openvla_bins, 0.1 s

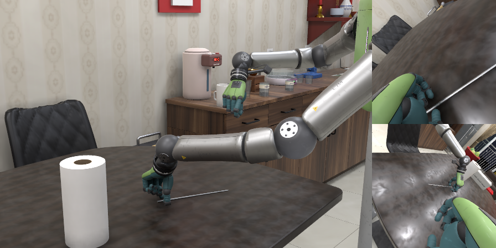R 190 -22 1630, 0 97 22, -33 21 -92, 16, tips 17 25 106, 17 69 107, 6 43 74, -10 40 66, -21 39 59. L -67 229 1312, 0 97 24, 37 22 -90, 12, tips 17 -28 106, 17 -66 108, 6 -43 74, -10 -40 66, -21 -39 59. Camera 522, 0 -97 -23

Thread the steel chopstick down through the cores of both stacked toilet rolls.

128 128 128 128 128 128 42 128 128 128 128 128 128 128 128 128 128 128 128 128 128 128 128 128 128 128 128 128 20 128 128 128 128 129 128 128 128 128 128 128 128 128 128 128
